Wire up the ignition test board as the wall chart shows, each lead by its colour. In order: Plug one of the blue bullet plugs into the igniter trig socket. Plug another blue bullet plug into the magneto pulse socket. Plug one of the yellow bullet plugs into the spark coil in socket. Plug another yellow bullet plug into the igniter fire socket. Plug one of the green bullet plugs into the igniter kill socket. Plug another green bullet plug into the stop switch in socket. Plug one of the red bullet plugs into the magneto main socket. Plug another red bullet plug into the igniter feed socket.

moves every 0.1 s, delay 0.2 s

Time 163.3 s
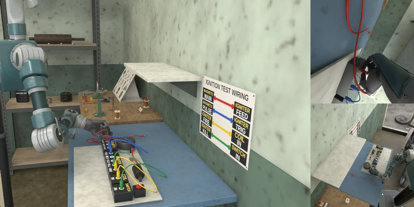C514 R441627583566535434569507572002t513537604i518562609m507545562r490543556l478542551e393600516

Rt503495501m500498507
Rt504496501m500499508r500498507l501498506
Rt503498501m499500506l500499503
Ri500499500m499500505r500501503l500500503
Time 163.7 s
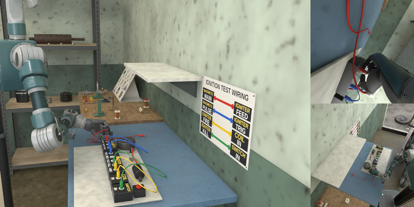C514 R441626583567534434569506572008t515531605i518565608m507543568r490542559l478541553e393600516

Rr500500502l500500502
Rm500500502r500500502
hold
R498499501r500499502l501499502
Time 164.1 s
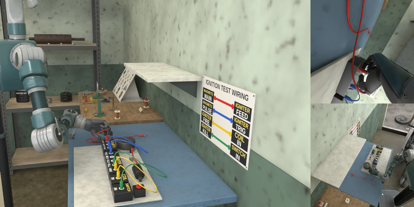C514 R441626583567534434569506572009t517530606i518564608m506543574r490541565l478540558e393600516

R493495507i500499500e501502506
R490490515502502499500e498507515
R497485525506506498500e488516529
R509483532509509497500e479522542
R519485535511511497500e483520550
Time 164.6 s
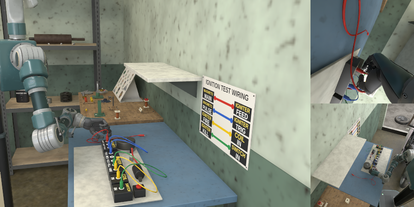C514 R438624587565535433570504571008t517530606i518564608m506543574r490540566l479539560e391604523

R525488534513512496500
R527492531513512496500
R526495529513512496500e516501542
R524497526514512495500e517498538
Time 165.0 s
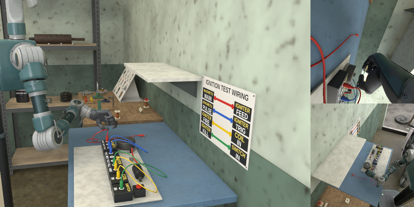C514 R445619600557544430580492560008t517530606i518564608m506543574r490540566l479539560e386609540

R524499524514512495500e513497536
R522501521514512496500e509496534
R520502520514512496500
R518503518514512495500
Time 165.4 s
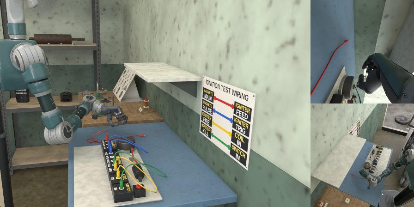C514 R455618612546555430589477541008t517530606i518564608m506543574r490540566l479539560e391609557

R517504516513512495500
R516505514513512495500
R515506513514511495500
R513506512514511495500e509492519
